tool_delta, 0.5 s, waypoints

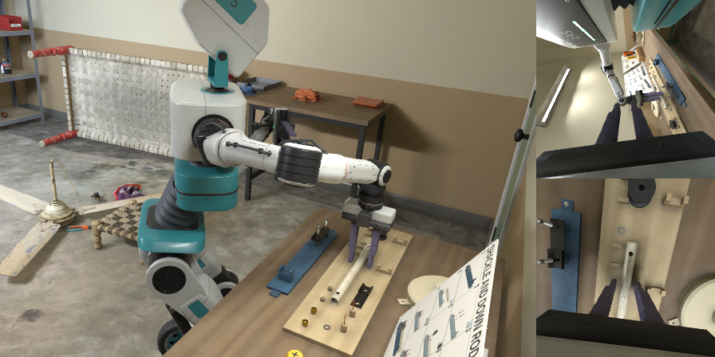R 297 674 1084, -1 100 0, 88 0 -47, 41. L 106 457 1446, 22 0 -98, 0 100 0, 24. Base. Camera 701, 2 38 92, 100 -6 0

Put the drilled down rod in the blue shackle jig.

R500500500500500500464 B500500500
